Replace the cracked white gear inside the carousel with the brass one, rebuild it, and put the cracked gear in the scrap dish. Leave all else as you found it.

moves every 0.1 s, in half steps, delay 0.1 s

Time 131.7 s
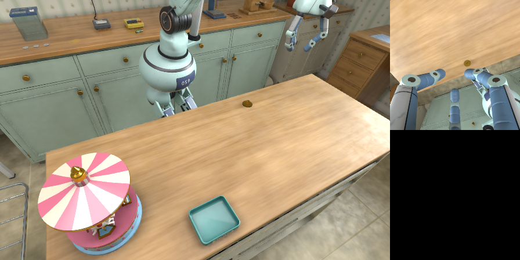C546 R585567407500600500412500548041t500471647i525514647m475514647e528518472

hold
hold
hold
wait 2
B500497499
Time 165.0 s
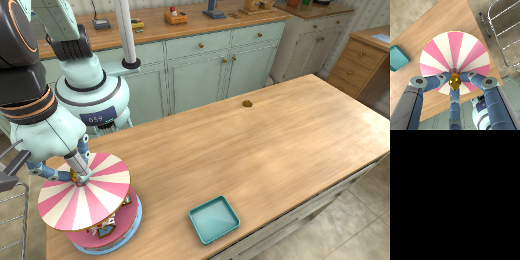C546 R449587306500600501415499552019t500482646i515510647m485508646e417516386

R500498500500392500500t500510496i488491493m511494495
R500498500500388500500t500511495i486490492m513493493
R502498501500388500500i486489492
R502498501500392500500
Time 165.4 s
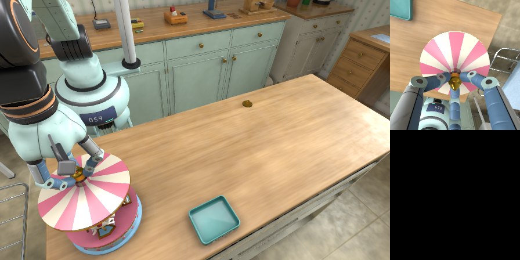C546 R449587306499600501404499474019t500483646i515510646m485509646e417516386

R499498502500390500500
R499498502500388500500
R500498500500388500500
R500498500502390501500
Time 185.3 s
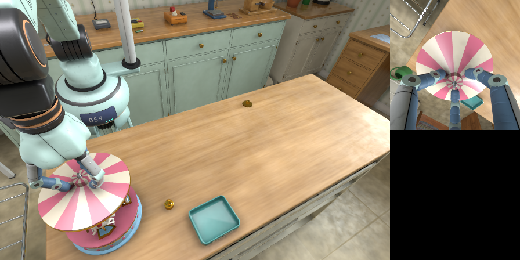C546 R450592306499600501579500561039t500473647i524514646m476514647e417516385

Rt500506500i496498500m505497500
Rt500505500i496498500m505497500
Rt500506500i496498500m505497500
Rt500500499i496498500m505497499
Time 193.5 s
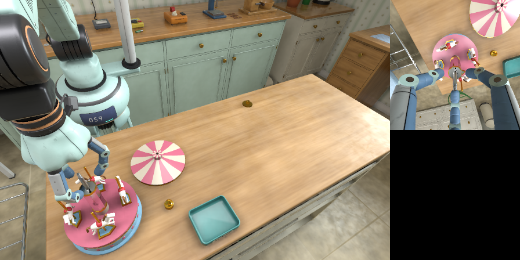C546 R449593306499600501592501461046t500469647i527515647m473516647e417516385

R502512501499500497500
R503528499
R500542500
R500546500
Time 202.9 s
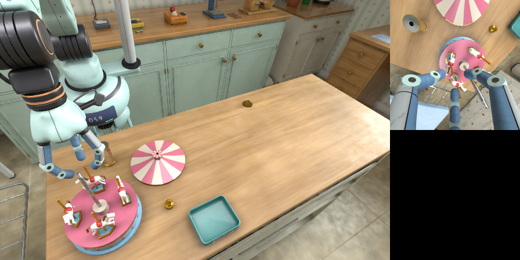C546 R443599318507599485544484412040t500472646i524514647m476514647e410503402

R499564502
R500556500
R500542500
R500526500
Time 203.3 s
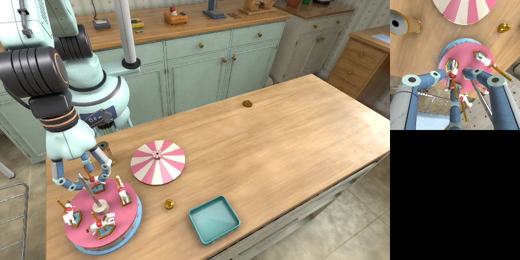C546 R444612318507599484542483411040t500472646i524514647m476514647e412506398

R500510500
hold
hold
Rt500505500i495497500m505497500
hold
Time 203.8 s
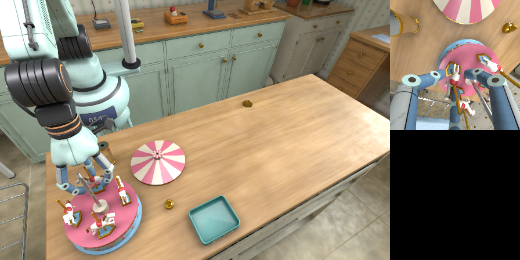C546 R444616318507599484543483411040t500472646i524514647m476514647e412507396

Rt500505500i495497500m505497500
Rt500505500i495497500m505497500
Rt500505500i495497500m505497500
Rt500505500i495497500m505497500
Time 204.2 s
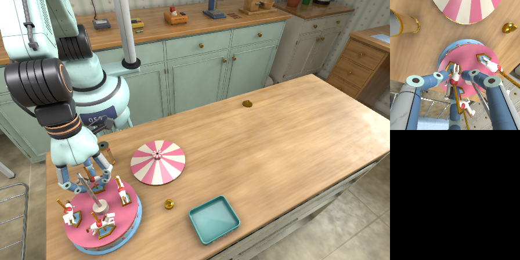C546 R444616318507598484543483411027t500478646i519511647m481511647e412507396

Rt500505500i495497500m505497500
Rt500505500i495497500m505497500
Rt500501500i498499499m503499499
Rt500504497i494496496m506496496
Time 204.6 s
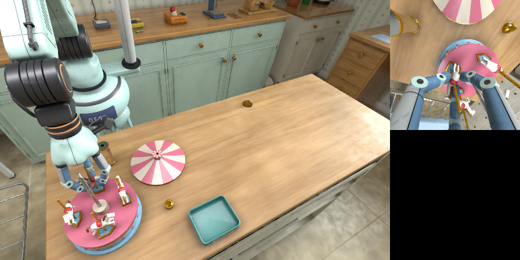C546 R444616318507598484543483411018t500483647i514508648m486508648e412507396

Rt500507496i491494494m509494494
Ri493495496
Rt500508497m506495497
Rm504495497
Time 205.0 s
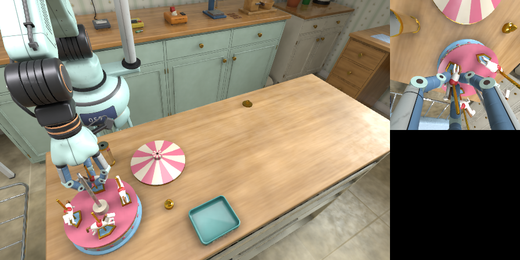C546 R444616318507599484543483411013t500483646i511507646m489507646e412507396

Rt500507497i495495497
hold
hold
R500492500
R500482500i495494497m504494497
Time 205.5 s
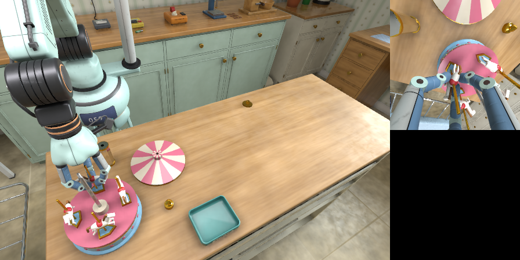C546 R444616318507599484543483411013t500483646i511508646m489508646e412507396

R500476500
R500478500
R500486500i496494497m503494498
hold
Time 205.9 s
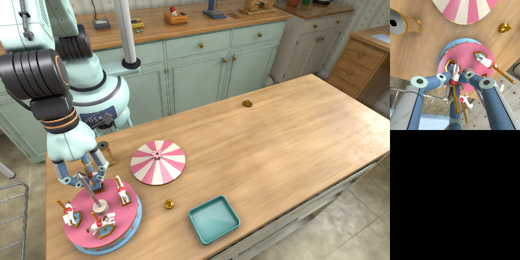C546 R444611318507598484543483411013t500483646i511507646m489507645e412506398

hold
hold
R487504510500504500500
R469508521503510499500t500508497i497494498
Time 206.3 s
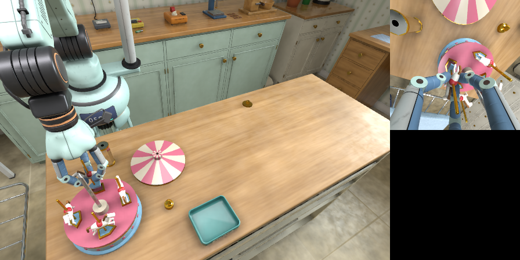C546 R444611318507598484543483411013t500483646i511507646m489507646e412506398

R444512539505520498500
R424514550505526498500
R412518557505530498500
R412522557505530498500
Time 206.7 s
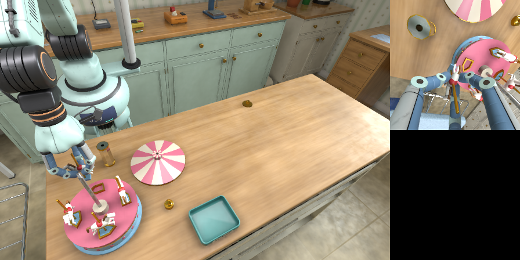C546 R432613326506599486530485406013t500483647i512507646m489507646e407502404

R420532554506526501500m502494498
R436542542506522501500
R464550523504514502500
R487552510
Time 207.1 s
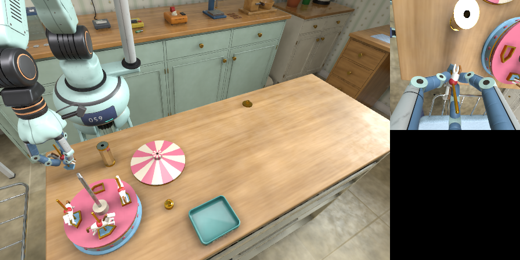C546 R415620337505599489511488401013t500483647i512507646m488506646e403499408

R497542501
R501524498
R500510500
hold
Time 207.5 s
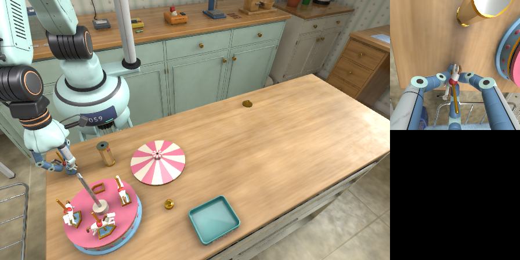C546 R414629338504599489509489401013t500483647i511507646m488506646e404502403

R500502500
hold
Rt500507497i498495498m502496499
Rt500502499i499498500m501499500
Rt500499500i501501500m499501500
Rt500497500i503502500m497501500
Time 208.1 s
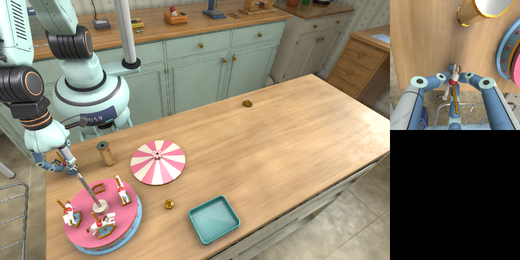C546 R414629338504599489509489401014t500482647i511507646m488507646e404502403

Rt500495500i505502500m495502500
Rt500488499i513507500m487507500
Rt500492500i511506501m489506501
R500500500
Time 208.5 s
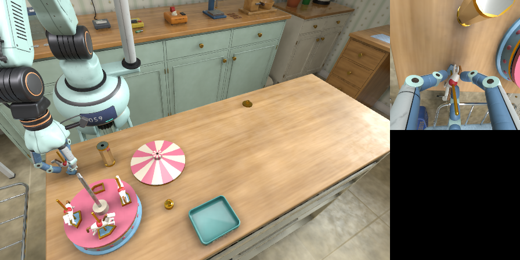C546 R414629338504599489509489401031t500474646i519511646m481511646e404502403

hold
Ri501500500m499501500
hold
Rt500501500
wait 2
R500484500
R500464500
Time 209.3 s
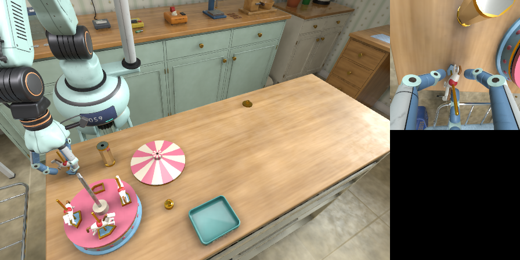C546 R414629338504599489509489401040t500472647i524514647m476514647e404502403

R500436500
R503416499498498499500
R511414494496488500500
R519422486495476502500
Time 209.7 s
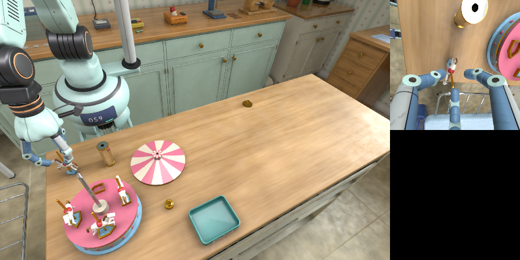C546 R414616338504599488509488401040t500472647i524514647m476514647e402498412

R523442482494468504500
R526460481492466503500
R527472479490466502500
R527478479490466502500
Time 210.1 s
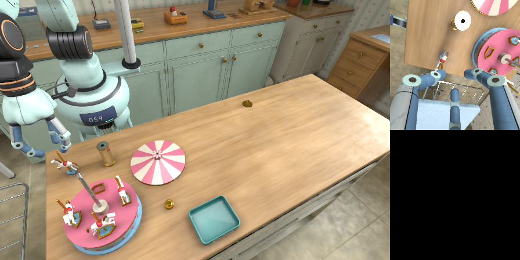C546 R419603334505599484531483406040t500472647i524514647m476514647e402496418

R527482479489466504500
R526484481491466505500
R526484481491466505500
R527484479489466506500
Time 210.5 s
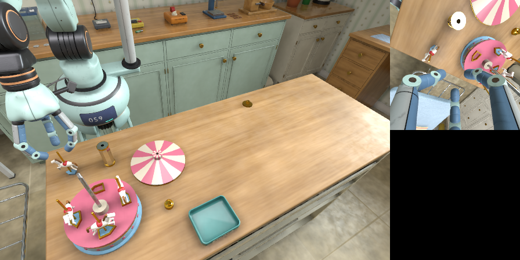C546 R424599330507597479554478419040t500472647i524514647m476514647e402496418

R529482480489466506500
R528482482489466506500
R526484481489468506500
R526484481488468508500
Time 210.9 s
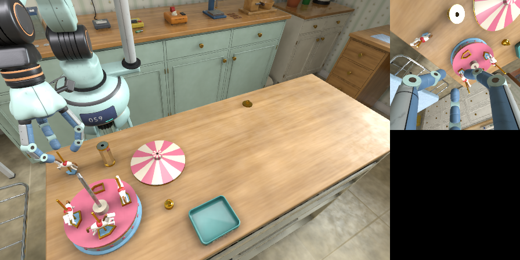C546 R430595325509596473574475437040t500472647i524514647m476514647e403496417

R526482481490468509500
R526482481490466509500
R526484481488468508500
R526484481487468510500
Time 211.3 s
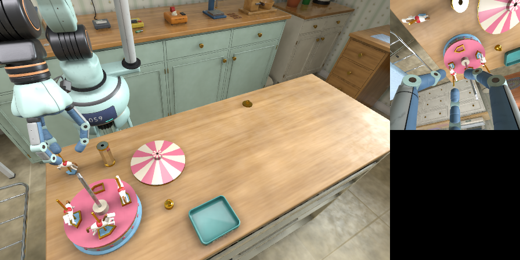C546 R436591321511594468588476460040t500472647i524514647m476514647e404497416

R527482479489468510500
R527484479489468510500
R526484481489468510500
R526484481487468510500
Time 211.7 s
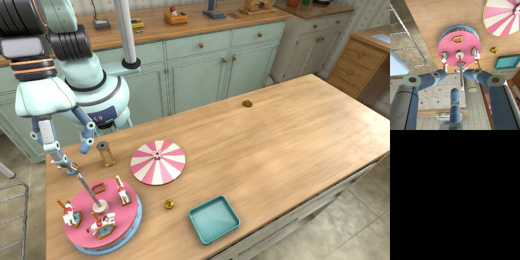C546 R441588317512592463596480481040t500472647i524514647m476514647e405497415

R528484482486468511500
R528488482488470512500
R526496481488470512500
R526508481488470512500
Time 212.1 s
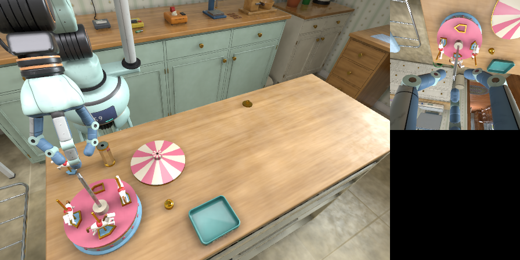C546 R448584312514590458599489509040t500472647i524514647m476514647e406498414

R522532484489474510500
R517556486490480509500
R508580491493488506500
R503588499
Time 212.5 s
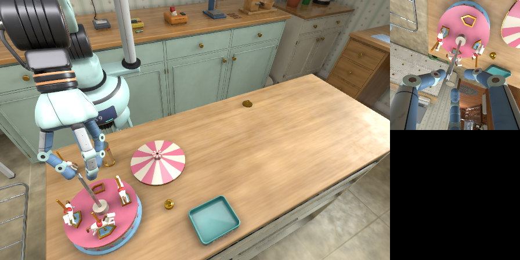C546 R453591308515587453596499529040t500472647i524514647m476514647e409500409

R499572502500500500500
R499546502
R500522500
R500506500
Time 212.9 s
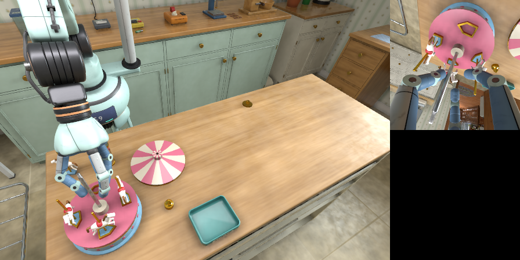C546 R453606308515587453595500531040t500472647i524514647m476514647e412503403

hold
R500500500
Rt500494500i497499501m503498501
hold
Rt500494500
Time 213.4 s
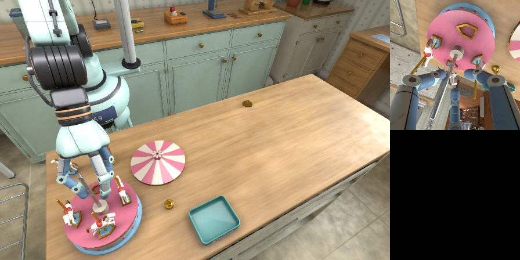C546 R453607308515587453595500531040t500471647i524514647m476514647e412503403

Rt500493500i497498501m503498501
Rt500493500i497498500m503498500
Rt500493500i497498500m504498500
Rt500493500i496497499m505498499
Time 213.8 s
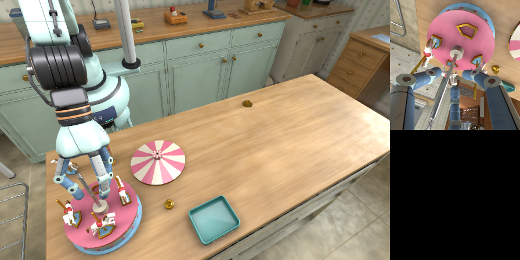C546 R453607308515587453595500531041t500462647i520512648m480512648e412503403

Ri496497499m505498499
Ri496497499m505497499
Ri496498499
hold
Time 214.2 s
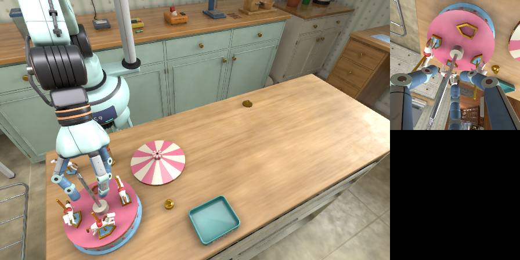C546 R453607308515587453595500531038t500456647i516509647m485509647e412503403

hold
R500512500
R500526500500498500500
R500544500
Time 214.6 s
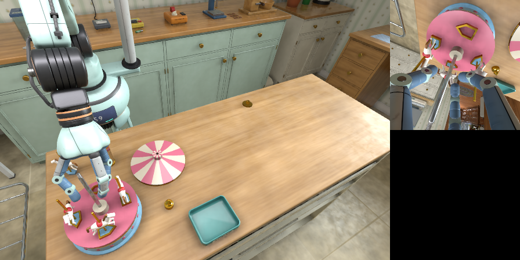C546 R453608308515587453595500531034t500455647i514508647m487508647e412504402

R500556500501498498500
R500558500
R500552500
R500536500
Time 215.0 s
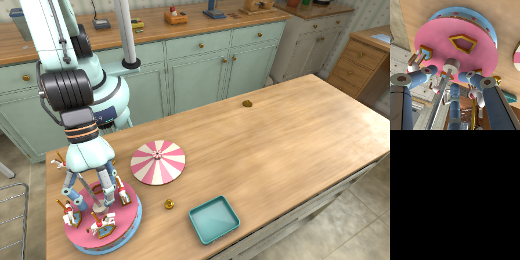C546 R453620308516587453595499532034t500455647i513508647m487508647e414507397

R499522502
R499510502
hold
Ri503500502
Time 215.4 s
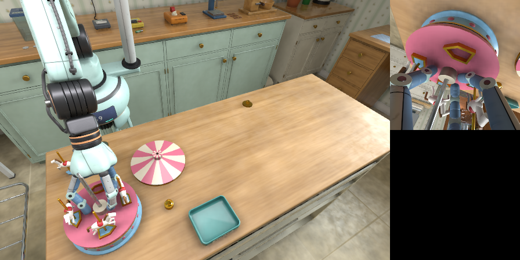C546 R453624308517587453595499532033t500455647i512508646m487508647e416509394

Ri504500502
Ri505500502
Rt500508500i504500502m503498500
Rt500505501i498498500
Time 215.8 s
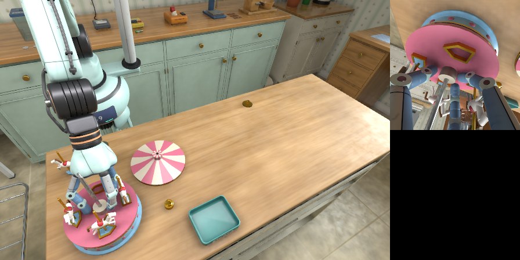C546 R453624308517587453595499532033t500455647i512507646m487507647e416509394

Rt500505501m504498499
Rt500505501i498498500m505497499
Rt500507500m505497498
Rt500507500i499499500m505497498
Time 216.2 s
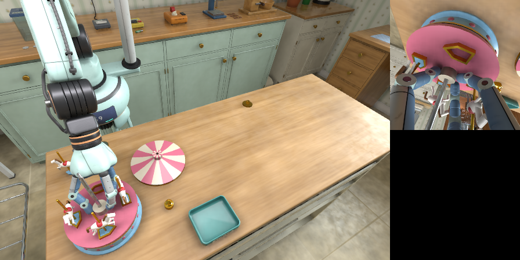C546 R453624308516587453595499532024t500462648i510506646m491505646e416509394

Rt500508499i499499500m505496497
Rt500507499m505495496
Ri498498500m505494497
Rm504493497
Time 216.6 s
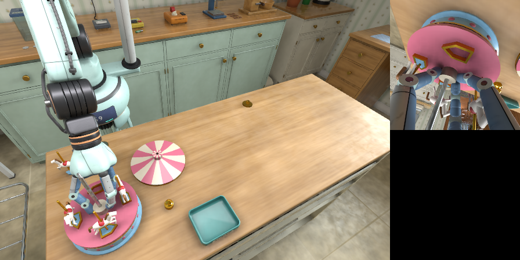C546 R453624308516587453595499532021t500464649i510505647m493505646e416509394

Rm503492497
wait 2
R501494498
R501486498
R500480500
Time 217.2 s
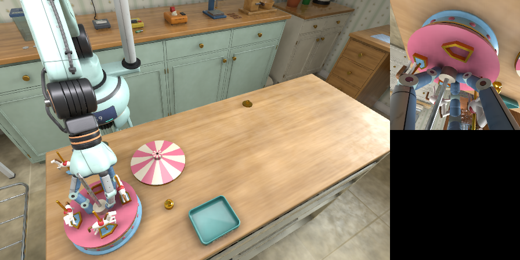C546 R453623308516587454595499532021t500463649i509505647m493504646e416509394

R500480500
R500488500i498498500
hold
hold
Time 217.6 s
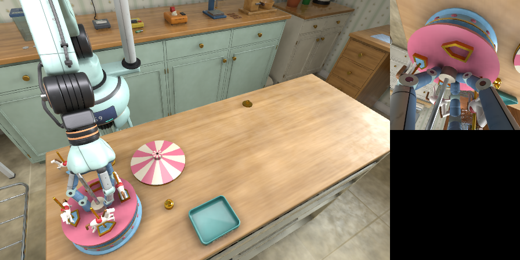C546 R453620308516587454595499532021t500463649i509504648m493504646e415508396

R500498500
R500496500
R500490500
R500480500
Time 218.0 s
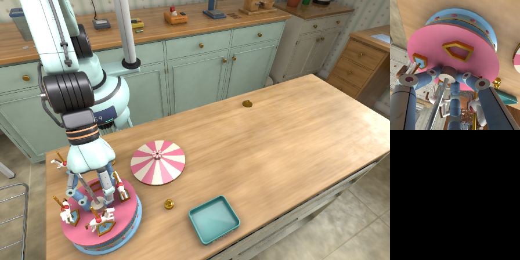C546 R453620308516587454595499532021t500463649i509504648m493504646e415508396

R500470500502500501500
R500460500
R500448500
R500438500
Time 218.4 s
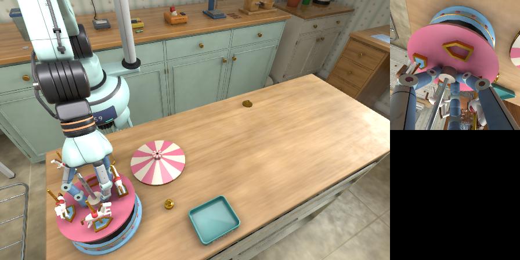C546 R453612308516587454595499532021t500463649i509504648m493504646e413506399

R500430500
R500426500
R500426500
R500424500
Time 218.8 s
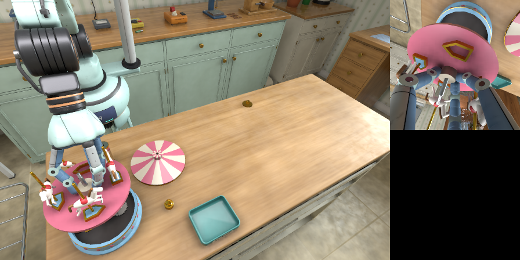C546 R453597308516587454595499532021t500463649i509504648m493504646e411502406

R500428500
R500436500
R500452500
R500470500
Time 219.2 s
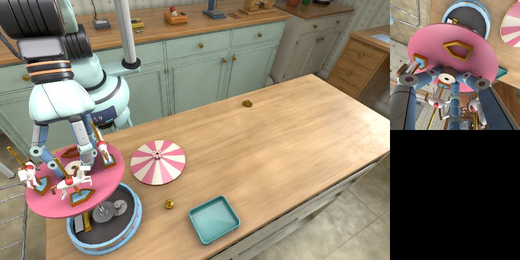C546 R453583308516587454595499532021t500463649i509504648m493504646e408499411

R500488500
hold
hold
R500492500
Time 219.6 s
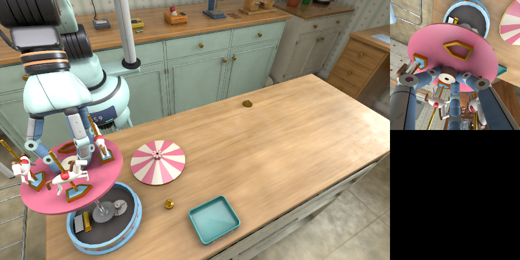C546 R453580308516588454595499532021t500463649i509504648m493504646e408499412

R502482501
R510474507500498500500
R521474516501496503500
R539484526501492503500
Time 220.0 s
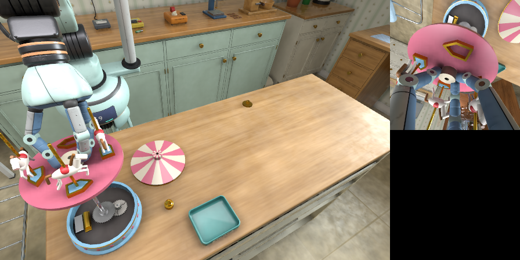C546 R454576309517588455594499533021t500463649i509504648m493504646e407498413

R556498536502490501500
R568510543504488502500
R575518548503484503500
R576522551502484501500
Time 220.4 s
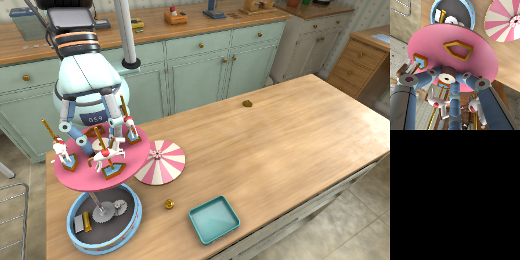C546 R467577317518589458591500540021t500463649i509504648m493504646e409498414

R574526550502486501500
R573532547502486501500
R571538546502486501500
R568544545502486501500
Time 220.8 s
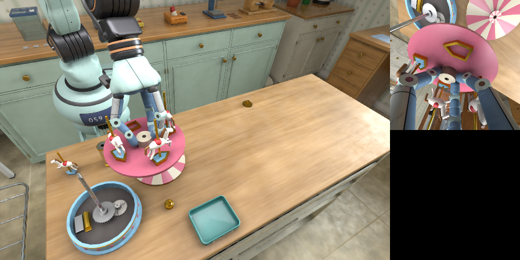C546 R484583328522589461587501550021t500463649i509504648m493504646e413499413

R566550544502486501500
R563552541503486499500
R561556540502488501500
R559560539502488501500
